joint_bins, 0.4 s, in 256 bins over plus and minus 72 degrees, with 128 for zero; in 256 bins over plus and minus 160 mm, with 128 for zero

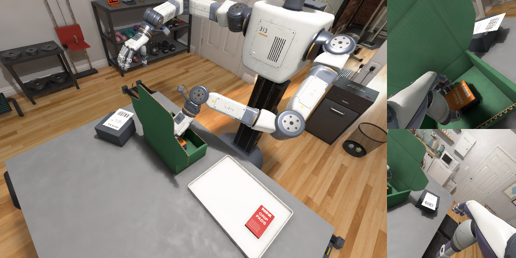R joints 62 86 -64 112 69 -40 24, 553 -402 212, 26 5 -97, 95 17 26, 96, tips 15 -12 123, 21 106 124, 4 106 125, -13 107 122, -28 104 102. L joints 59 8 -72 82 24 -79 62, 611 -56 52, 2 1 -100, -99 10 -2, 50, tips 14 -11 124, 21 -77 125, 4 -76 125, -13 -76 122, -28 -72 109. Torso joints 706. Base. Camera 930 329 655, -51 -45 -73, -72 69 8

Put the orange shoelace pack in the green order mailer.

128 128 128 128 128 128 128 255 128 128 128 128 128 128 128 128 128 128 128 128 128 128 128 128 128 128 128 128 128 128 94 129 128 128 128 128 128 128 128 128 128 128 128 128 128 128 128 128 128 128
